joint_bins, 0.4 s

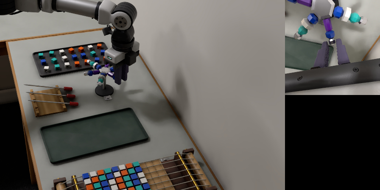R joints -40 92 92 84 87 88 -154, 822 -22 93, 0 0 -100, 94 34 0, 18. Torso joints 634. Base. Camera 279 -969 930, 43 64 -64, 86 -50 7

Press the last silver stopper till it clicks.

126 128 128 130 128 128 129 0 128 128 128 128
